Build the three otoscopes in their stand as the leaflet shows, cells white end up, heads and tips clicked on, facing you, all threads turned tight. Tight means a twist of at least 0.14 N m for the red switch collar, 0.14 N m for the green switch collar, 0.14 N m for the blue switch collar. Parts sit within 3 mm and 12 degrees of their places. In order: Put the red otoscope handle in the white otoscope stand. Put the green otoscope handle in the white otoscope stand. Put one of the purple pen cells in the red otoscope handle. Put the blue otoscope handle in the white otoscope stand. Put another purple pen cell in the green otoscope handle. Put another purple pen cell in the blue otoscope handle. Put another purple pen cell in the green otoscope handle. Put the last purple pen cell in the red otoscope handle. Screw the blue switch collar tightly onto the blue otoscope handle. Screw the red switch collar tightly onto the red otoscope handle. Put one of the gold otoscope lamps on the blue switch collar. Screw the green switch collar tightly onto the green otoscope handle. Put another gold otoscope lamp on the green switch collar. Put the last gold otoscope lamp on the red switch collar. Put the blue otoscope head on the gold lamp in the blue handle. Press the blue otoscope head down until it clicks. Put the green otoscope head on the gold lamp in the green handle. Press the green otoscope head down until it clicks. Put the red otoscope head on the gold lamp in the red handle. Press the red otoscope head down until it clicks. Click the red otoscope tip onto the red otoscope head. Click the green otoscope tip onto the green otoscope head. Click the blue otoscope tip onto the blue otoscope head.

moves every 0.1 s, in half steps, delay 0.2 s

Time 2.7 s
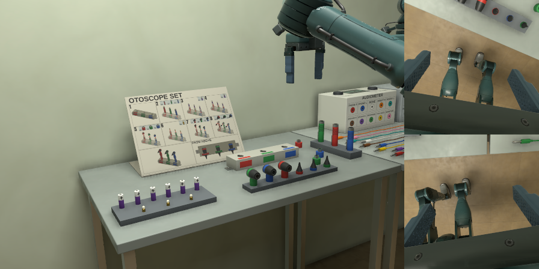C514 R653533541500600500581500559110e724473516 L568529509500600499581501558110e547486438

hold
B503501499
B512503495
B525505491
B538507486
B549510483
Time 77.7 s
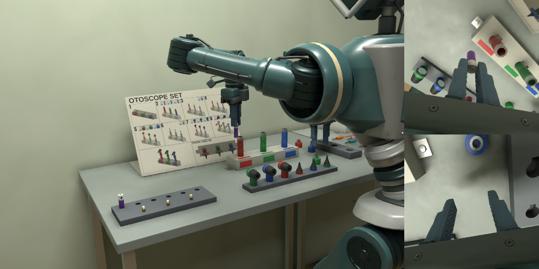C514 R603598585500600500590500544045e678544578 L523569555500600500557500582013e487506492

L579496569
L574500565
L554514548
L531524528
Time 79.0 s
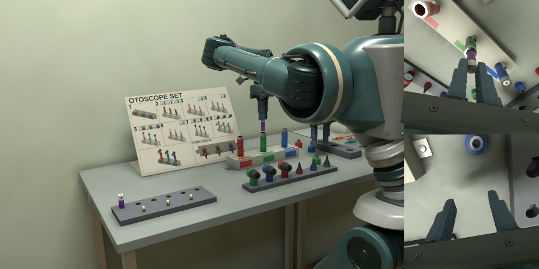C514 R603598585500600500590500544045e678544578 L550570579500600500557500582013e507507516

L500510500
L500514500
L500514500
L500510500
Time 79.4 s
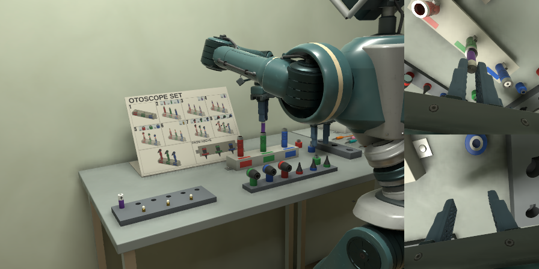C514 R603598585500600500590500544045e678544578 L550572578500600501557500582013e507507516

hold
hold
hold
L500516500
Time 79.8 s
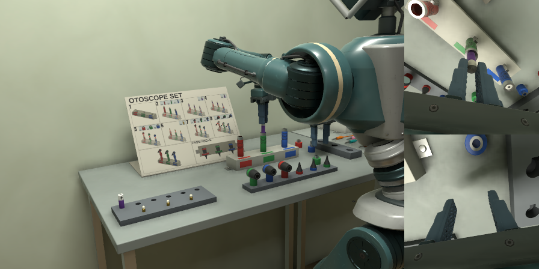C514 R603598585500600500590500544045e678544578 L550574578500600501557500582013e507508516

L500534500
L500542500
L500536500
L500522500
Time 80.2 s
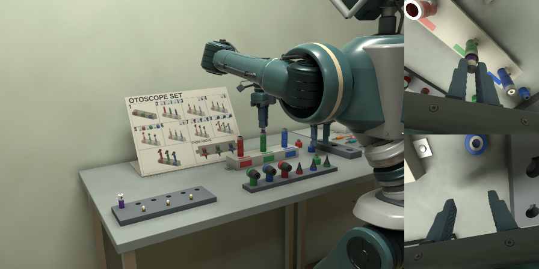C514 R603598585500600500590500544045e678544578 L550579578500600501557500582013e507510517

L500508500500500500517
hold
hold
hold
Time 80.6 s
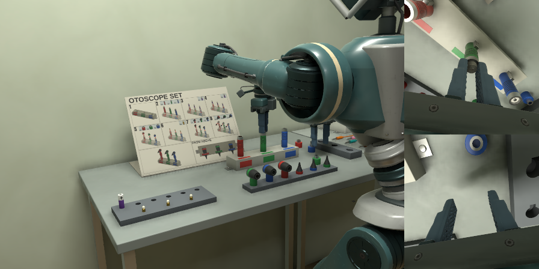C514 R603598585500600500590500544045e678544578 L550582578500600501557500582018e507512517

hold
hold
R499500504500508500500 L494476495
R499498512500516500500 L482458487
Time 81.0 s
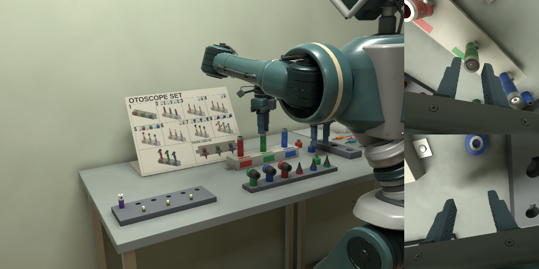C514 R603598585500600500590500544045e678544578 L550582578500600501557500582030e507512517

R497498518500524500500 L456464465
R496498522500530500500 L431486441500498500500
R494496525500534500500 L417500428500496500500
R494496528500536500500 L415506427500496500500e432496417
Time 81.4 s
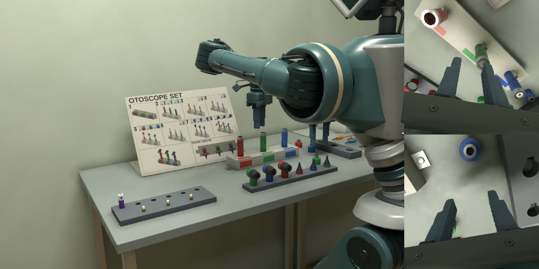C514 R603598588500600500595500532045e677544578 L544576573499600501557500582030e503509513

R493496532500536500500 L415510427498496499500e441498416
R495496534500534500500 L414510428
R496496532502534501500 L415512427498496499500
R497498528502534501500 L415512427499496502500
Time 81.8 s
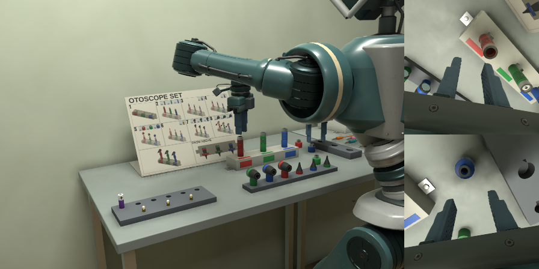C514 R602597594500600499600500507045e675544579 L526577558500600501554499584030e488508496

R495500524500534500500 L415512427499496502500
R496502519501534498500 L414512428
R498502516501534498500 L415512427498498499500e481514408
R498504513500532500500 L415512427500496500500e488510409
